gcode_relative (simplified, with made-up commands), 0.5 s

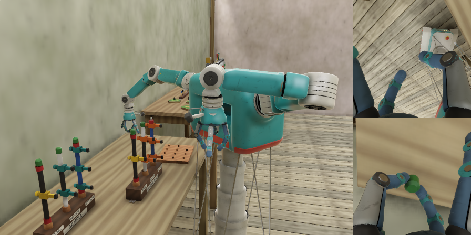R 198 -800 63, 0 0 -100, 96 28 0, 15, tips 0 -14 123, 86 0 117, 0 14 123, -86 0 116. L 389 360 367, 0 0 -100, 75 -66 0, 30, tips 0 22 123, 96 0 109, 0 -22 123, -96 0 108. Base. Camera 942 1108 728, -48 -83 -28, -86 50 -2

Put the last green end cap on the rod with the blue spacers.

T1 G91 G1 X17.9 Y94.6 Z53.9 A0.3 B0.1 C1.2 S0.5
T1 M100 (index) -7.7 0.0 3.8
T1 M100 (ring) 7.1 0.0 3.5
T2 G91 G1 X0.0 Y0.0 Z0.0 A0.0 B0.0 C0.0 S30.9
